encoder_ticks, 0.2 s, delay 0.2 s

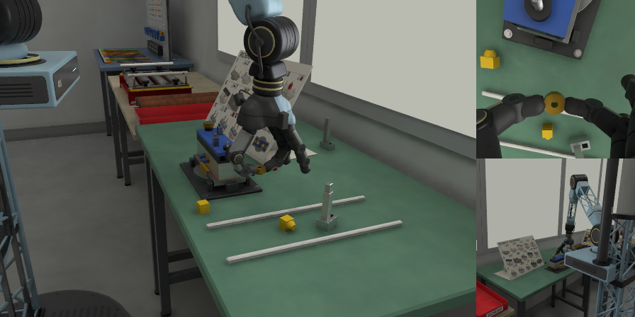R joints 17 40 -11 113 21 32 -65, 592 -242 83, -3 8 -100, 93 35 0, 22, tips 0 -25 157, 30 97 175, 0 20 160, -30 104 172. Torso joints 605. Base. Camera 371 -1009 423, 20 91 -36, 98 -21 1
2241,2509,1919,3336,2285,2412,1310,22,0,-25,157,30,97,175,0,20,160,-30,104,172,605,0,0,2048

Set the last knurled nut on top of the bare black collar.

2215,2411,1914,3369,2215,2473,1280,7,0,-20,156,30,94,176,0,11,156,-30,97,176,605,0,0,2048
